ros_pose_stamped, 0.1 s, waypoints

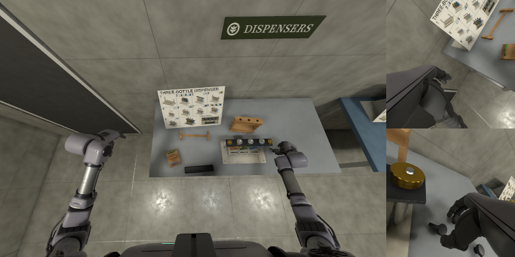R 381 -580 59, 0 0 -100, 79 -61 0, 42, tips 15 18 124, 23 76 125, 5 75 125, -11 40 66, -27 38 59. L 394 404 240, -22 22 -95, -92 26 28, 96, tips 15 12 123, 26 -105 124, 5 -106 125, -16 -106 122, -40 -102 103. Base. Camera 216 -2 917, 36 -1 -93, -3 -100 0
right_pose: {position: {x: 0.3809, y: -0.5798, z: 0.0591}, orientation: {x: 0.898, y: 0.440, z: 0.000, w: 0.002}}
right_gripper: {position: 0.0423}
right_thumb: {thumb_x: 0.0148, thumb_y: 0.0181, thumb_z: 0.1244}
right_index: {index_x: 0.0231, index_y: 0.0756, index_z: 0.1255}
right_middle: {middle_x: 0.0050, middle_y: 0.0752, middle_z: 0.1255}
right_ring: {ring_x: -0.0113, ring_y: 0.0400, ring_z: 0.0658}
right_little: {little_x: -0.0271, little_y: 0.0378, little_z: 0.0592}
left_pose: {position: {x: 0.3937, y: 0.4042, z: 0.2399}, orientation: {x: 0.587, y: -0.794, z: -0.158, w: 0.024}}
left_gripper: {position: 0.0960}
left_thumb: {thumb_x: 0.0150, thumb_y: 0.0120, thumb_z: 0.1231}
left_index: {index_x: 0.0259, index_y: -0.1054, index_z: 0.1244}
left_middle: {middle_x: 0.0050, middle_y: -0.1062, middle_z: 0.1253}
left_ring: {ring_x: -0.0161, ring_y: -0.1064, ring_z: 0.1217}
left_little: {little_x: -0.0397, little_y: -0.1020, little_z: 0.1032}
base: {forward: 0.0000, left: 0.0000, turn_left: 0.000}

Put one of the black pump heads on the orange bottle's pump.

right_pose: {position: {x: 0.3810, y: -0.5798, z: 0.0511}, orientation: {x: 0.898, y: 0.440, z: 0.000, w: 0.002}}
right_gripper: {position: 0.0429}
right_thumb: {thumb_x: 0.0143, thumb_y: 0.0176, thumb_z: 0.1247}
right_index: {index_x: 0.0236, index_y: 0.0762, index_z: 0.1257}
right_ring: {ring_x: -0.0114, ring_y: 0.0400, ring_z: 0.0659}
right_little: {little_x: -0.0273, little_y: 0.0377, little_z: 0.0593}
left_pose: {position: {x: 0.3945, y: 0.4039, z: 0.2404}, orientation: {x: 0.588, y: -0.794, z: -0.155, w: 0.021}}
base: {forward: -0.0001, left: 0.0001, turn_left: 0.000}
